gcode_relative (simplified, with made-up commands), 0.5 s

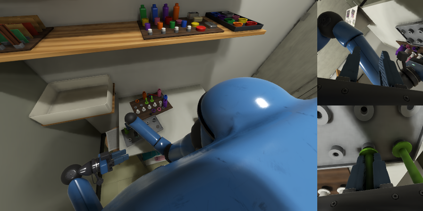R 518 -124 854, 26 -2 -97, 7 100 0, 16. L 311 10 1021, -17 -92 -36, 87 3 -50, 36. Base. Head -38 52. Camera 89 -46 1638, 48 -38 -79, -62 -78 0

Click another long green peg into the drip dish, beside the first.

T1 G91 G1 X-3.0 Y-1.9 Z-27.1 A-0.1 B1.6 C-0.3 S0.2
